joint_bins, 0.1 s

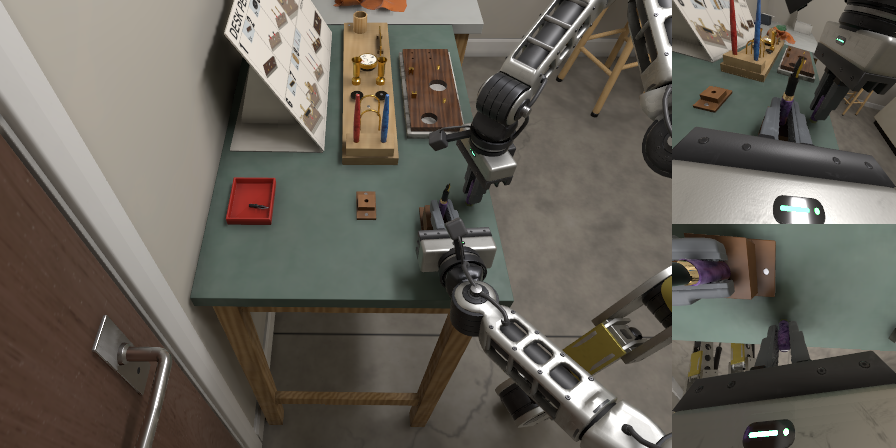R joints 31 124 -50 137 -78 60 -152, 223 -402 882, 0 1 -100, -12 -99 -1, 15. L joints 72 -22 -99 55 -13 29 -95, 307 -375 908, -32 -93 -17, -94 33 0, 13. Torso joints 338. Base. Camera 660 29 1553, -22 -55 -80, -92 38 -1

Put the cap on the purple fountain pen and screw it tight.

128 128 128 128 128 128 128 1 128 128 128 128 128 128 128 2 128 128 128 128
